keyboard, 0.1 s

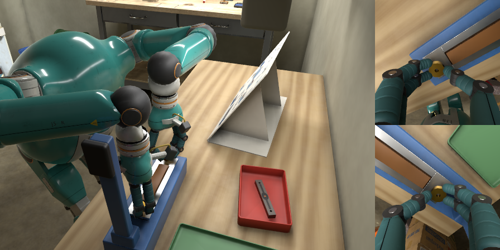R -93 497 457, 0 100 1, 41 1 -91, 17, tips 0 -18 145, 12 16 146, -12 16 146. L -45 497 627, 1 100 0, -79 1 -62, 17, tips 0 18 145, 12 -17 146, -12 -16 146. Base. Camera 588, 1 55 84, 100 -2 0

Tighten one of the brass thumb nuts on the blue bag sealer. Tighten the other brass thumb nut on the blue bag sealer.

R> e12 x15 L> e12 x14
